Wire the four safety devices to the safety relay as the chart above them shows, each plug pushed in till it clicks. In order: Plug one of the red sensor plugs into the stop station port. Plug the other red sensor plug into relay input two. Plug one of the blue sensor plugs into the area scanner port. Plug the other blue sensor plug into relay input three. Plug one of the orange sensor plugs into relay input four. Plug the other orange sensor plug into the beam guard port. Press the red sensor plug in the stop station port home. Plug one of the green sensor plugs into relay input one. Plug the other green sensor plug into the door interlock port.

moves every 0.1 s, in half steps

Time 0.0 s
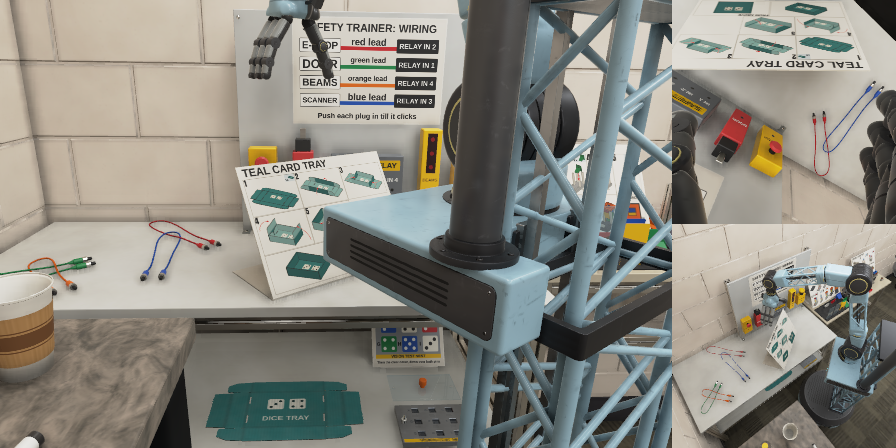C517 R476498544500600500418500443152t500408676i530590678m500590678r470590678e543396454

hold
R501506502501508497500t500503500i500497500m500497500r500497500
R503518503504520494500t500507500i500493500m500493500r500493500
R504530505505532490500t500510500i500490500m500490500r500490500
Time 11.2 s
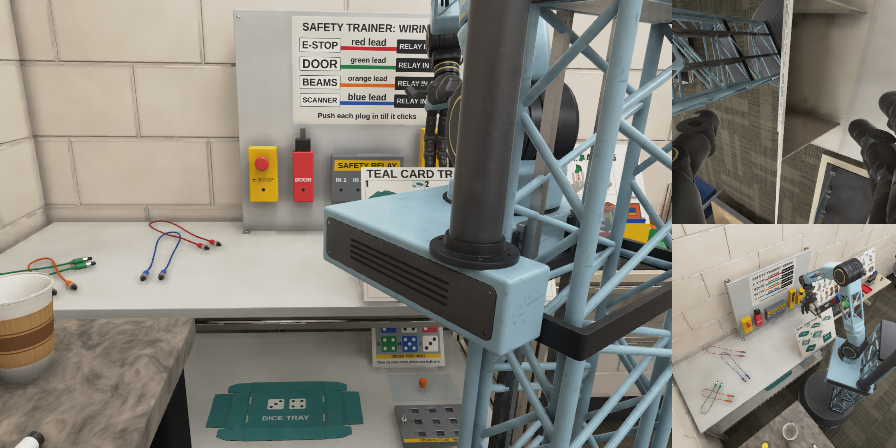C517 R567540530502587450496550587134t500422679i530601673m500579680r470601673e552404477

Ri500525486m500518497r500527485
Ri500516489r500515489
Rt500495498i500510492r500510492
Rt500498499m500500499
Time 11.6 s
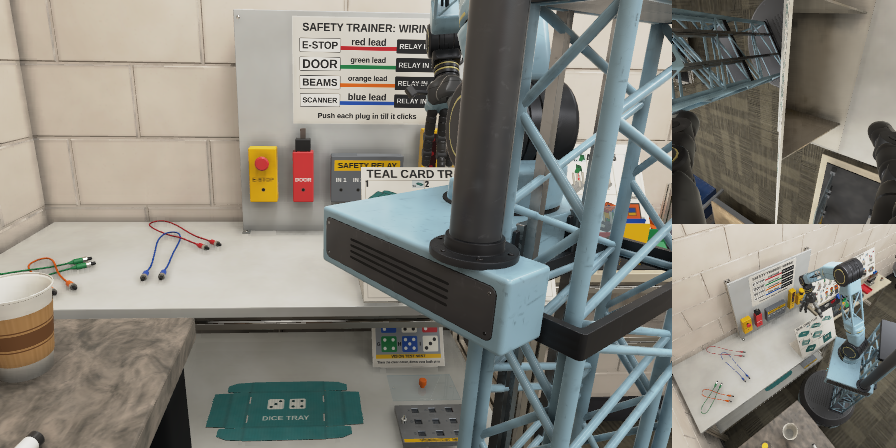C517 R567540530502587450496550587152t500409676i530623659m500591678r470622659e552404477

R484504502502502499500t500503500m500496500
R458508508504506500500t500507500m500492500
R430512514508508499500t500510500m500490500
R413516519510510498500t500510500m500490500
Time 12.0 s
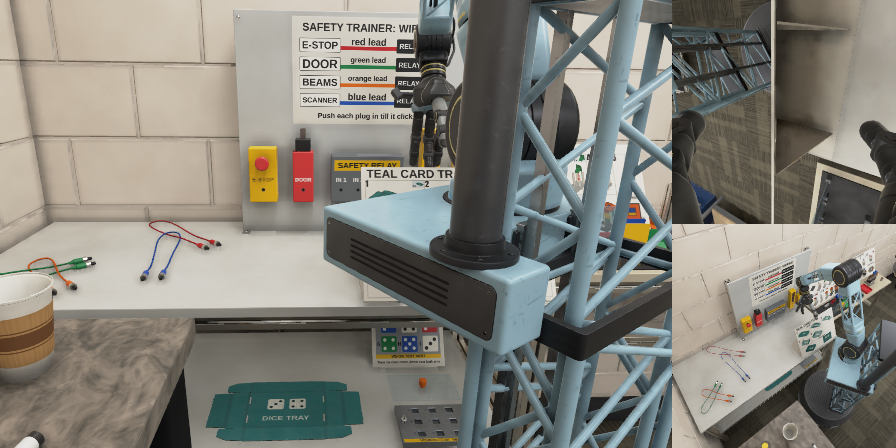C517 R559542531501588453499547588144t500415676i530624657m500583678r470624657e549404476

R403518521511512500500t500509500m500490500
R400518519511514500500t500508500m500490500
R401518521511514500500t500507499m500489500
R399518522513514499500t500506499m500488500
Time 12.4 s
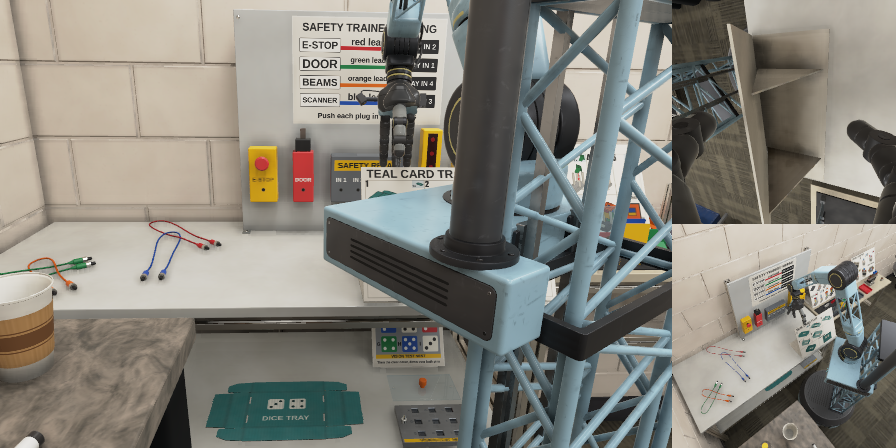C517 R534547537498592461510539592119t500426676i530624657m500568678r470624657e543405477

R399518522513514499500t500506499m500488500
R398518520513512499500t500507500m500488500
R400518519511512500500t500508500m500489500
R400518518511514500500t500509500m500489500
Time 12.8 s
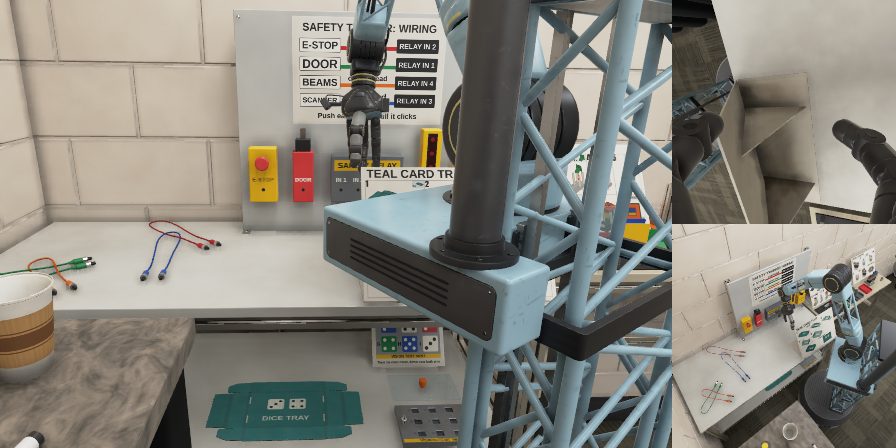C517 R512551541496595469519532593098t500433676i530624657m500555678r470624657e534407478

R400520518512514498500t500509500m500488497
R398520514514514497500t500509500m500488492
R397520510514514497500t500509500m500488487
R398520508512516498500t500509500m500490485
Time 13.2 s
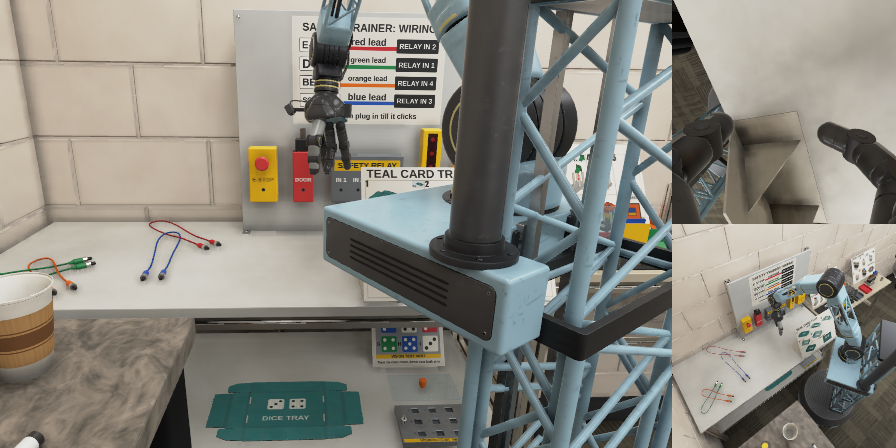C517 R490556544496597477530523593073t500443676i530624657m500539668r470624657e524410478

R399522505512516498500t500509500m500490489
R398522503513516495500t500509497m500490495
R397522499513516495500t500511491m500489498
R397522499513516495500t500512487m500494500
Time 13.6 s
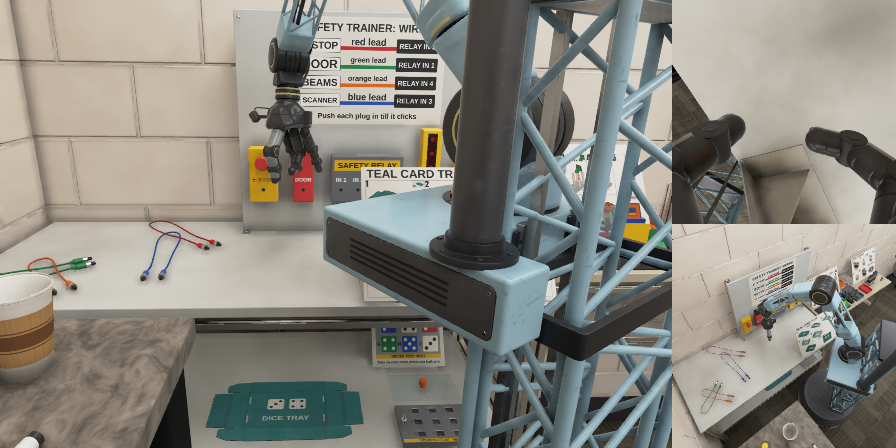C517 R467561545498599486542513590049t500455671i530624657m500527660r470624657e512415477

R397526501513516495500t500511484m500495499
R398528503512514493500t500510489m500496500
R400532509512514493500t500509494
R403536516510514494500t500507498
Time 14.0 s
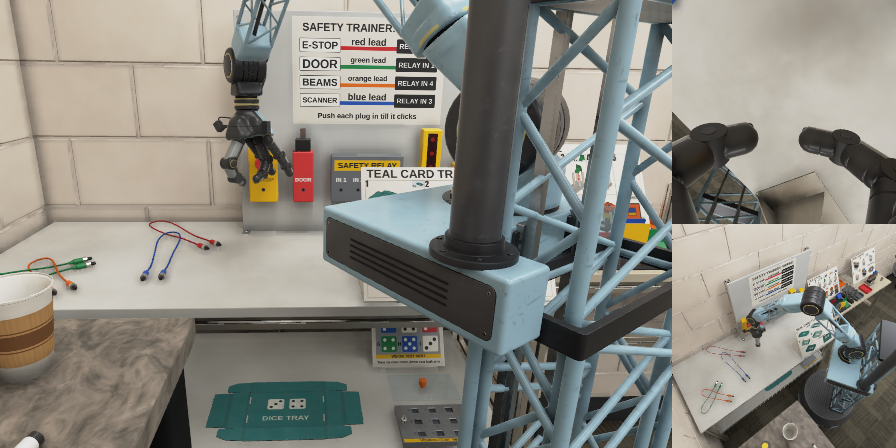C517 R445567546503600494553503585032t500467657i530624657m500522660r470624657e495423475

R408544523510514494500t500506500
R413550530511512496500t500505501
R419554536509510496500t500506501
R424558542507510495500
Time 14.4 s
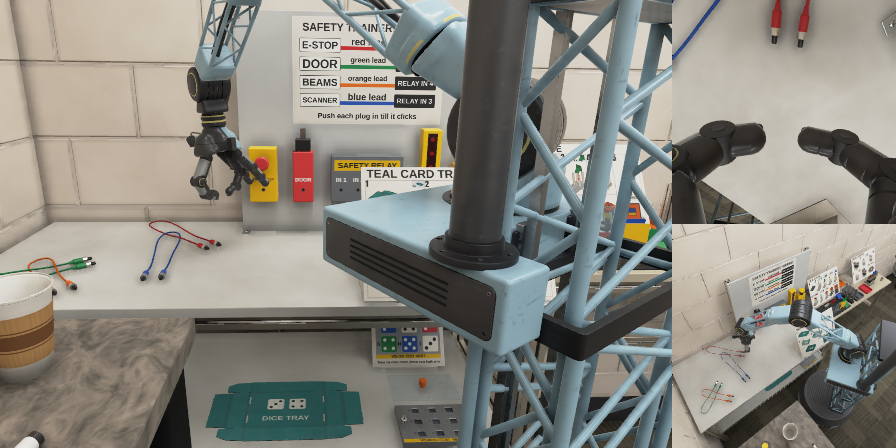C517 R427578553507600500560496580025t500474658i530624657m500522660r470624657e479438476

R427560543507510495500t500501499i500499500m500497499
R431560544507508497500t500502498i500496504m500494497r500495504
R444550537507506497500t500499500i500501499m500499500r500501500
R460538529506506498500t500501501m500502501
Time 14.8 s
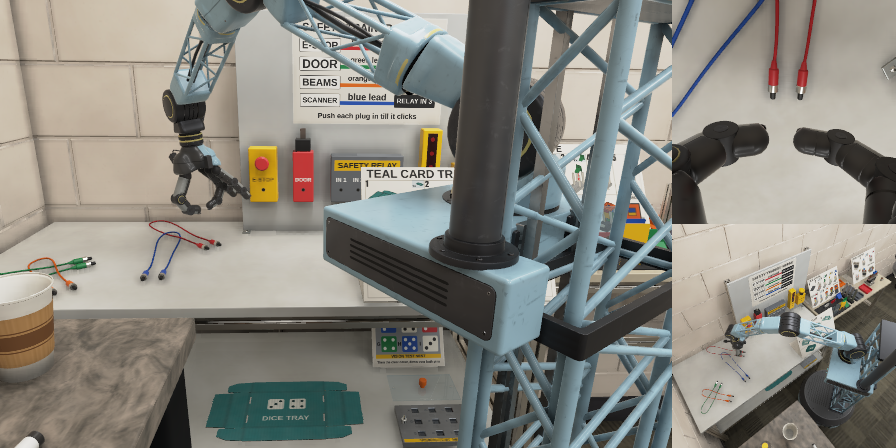C517 R413590562511599503565490576020t500475657i530623658m500518659r470623658e467458481

R474522516t500501501i500502498
hold
hold
hold
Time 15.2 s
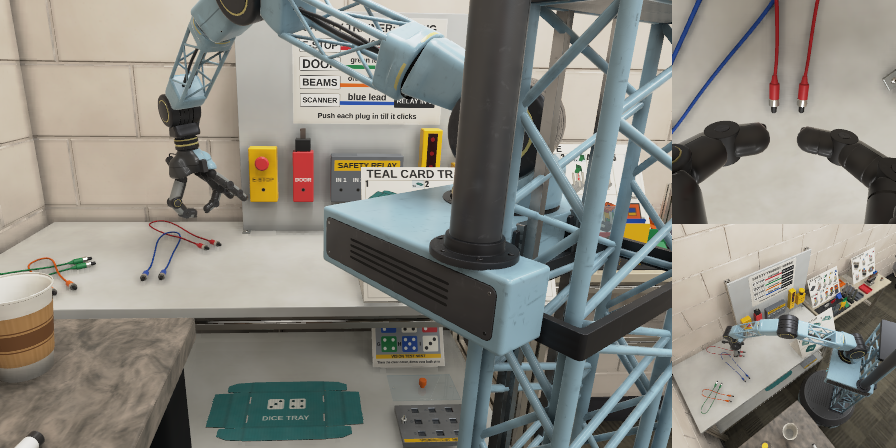C517 R411592563511599504566489575022t500476658i530625657m500521660r470625657e465463482

R500504500
R495516504502492499500
R492532507503484497500
R488550507507476495500
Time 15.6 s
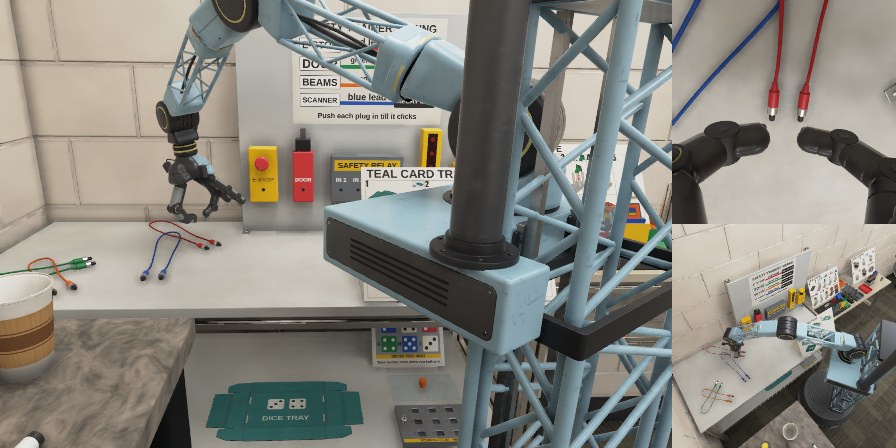C517 R410596564512599506561488578022t500476658i530625657m500521660r470625657e464465483

R484560508509472496500
R484560508507474497500
R488554509506480498500
R494546507504486499500
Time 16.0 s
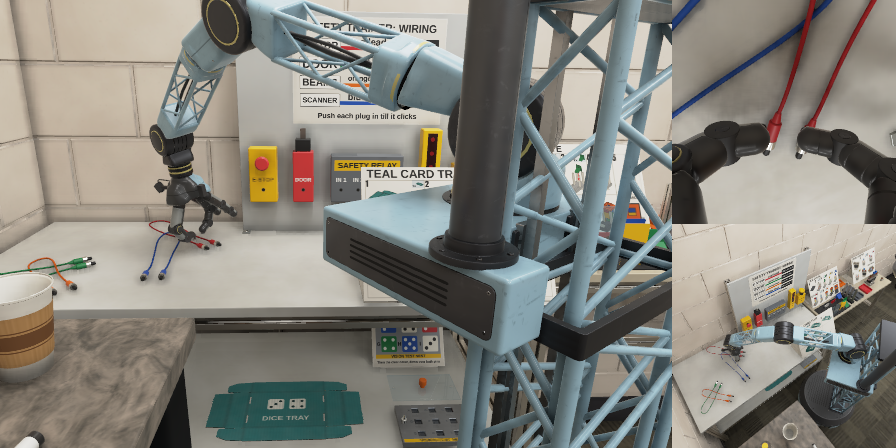C517 R407608566513598513545482588022t500476658i530625657m500521660r470625657e460474483

R497536503504492500500
R498528501
R500524500
R500514500
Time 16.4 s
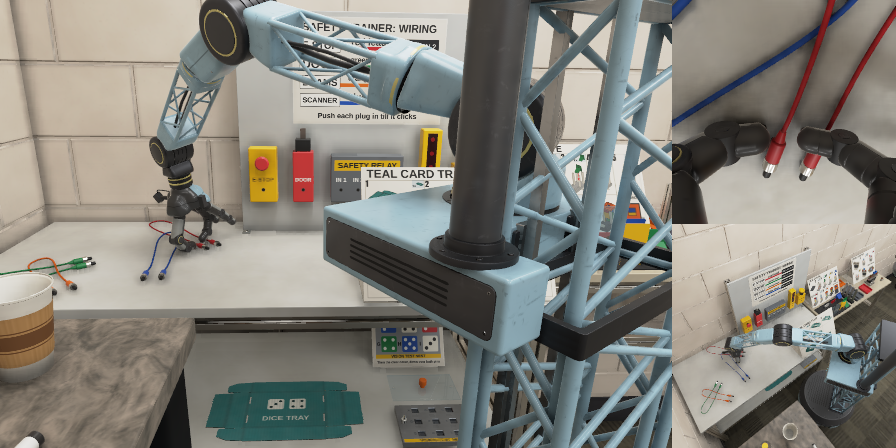C517 R406616566513598515542481589021t500477657i530625657m500521660r470625657e458479484

hold
Rt500503501m500497500
Rt500505501m500495500
hold
Rt500504500m500495500
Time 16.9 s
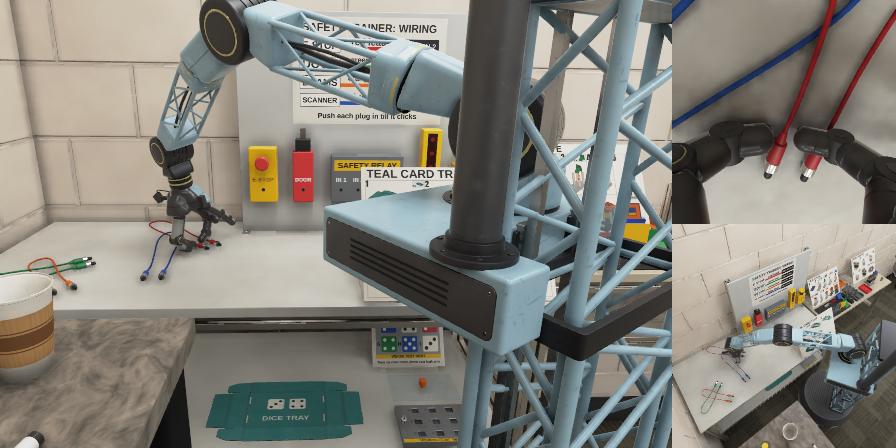C517 R406616566512598515542481589014t500480658i530625657m500517660r470625657e458479484

Rt500503500m500495500
Rt500503500m500495500
Rt500503500m500495500
Rt500504500m500495500
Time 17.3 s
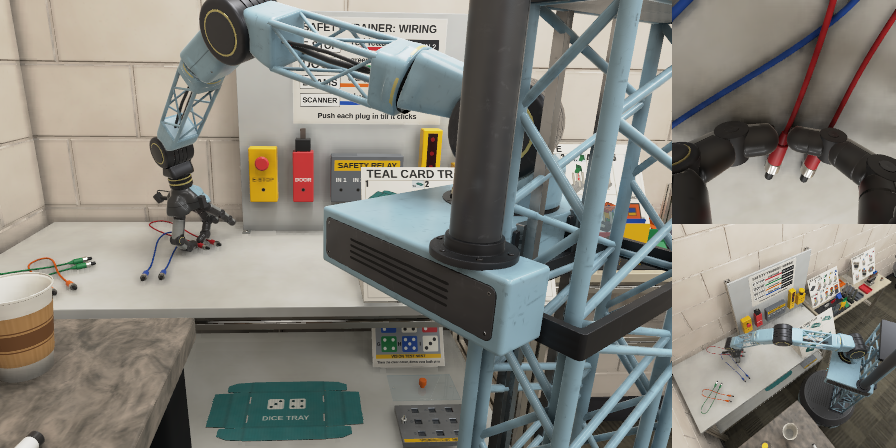C517 R406616566512598515542481589005t500483658i530625657m500512660r470625657e458479484

Rt500504500m500495500
Rt500504500m500499500
Rt500501498i500499501m500496497r500499501
Rt500506495i500494505m500487491r500494505
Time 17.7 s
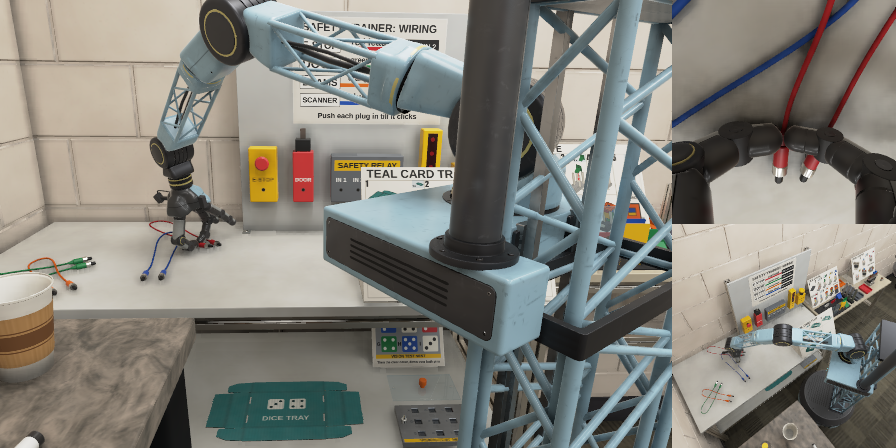C517 R406616566512598515542481589000t500486658i530625657m500510660r470625657e458479484

Rt500511492i500493506m500479485r500493506
Rt500513492i500492506m500478485r500493506
R500488500t500514492i500492506m500478485r500492506
R500470500i500492506r500492506
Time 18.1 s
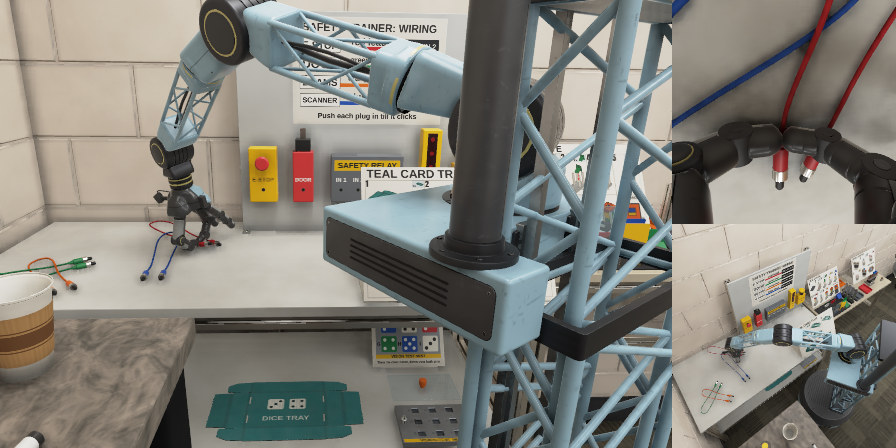C517 R406615566512598515542481589000t500487657i530616664m500508659r470617663e458479483

R500452500i500492505m500477485r500492506
R502446499i500492505r500492505
R500448500i500492505r500492505
R500458500t500515491i500492505m500476484r500492505
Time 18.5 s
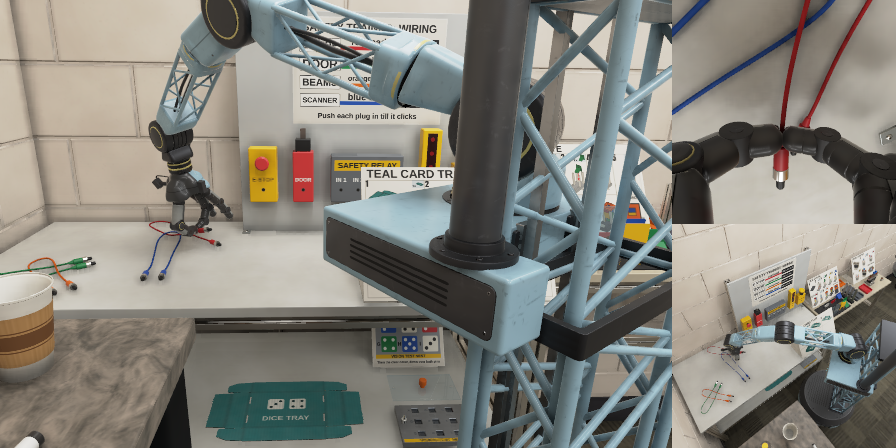C517 R406604566512598515542481589000t500487657i530607670m500508660r470607670e460471482

R500472500i500492505r500492504
Ri500491504r500494503
hold
Rm500476483r500496502
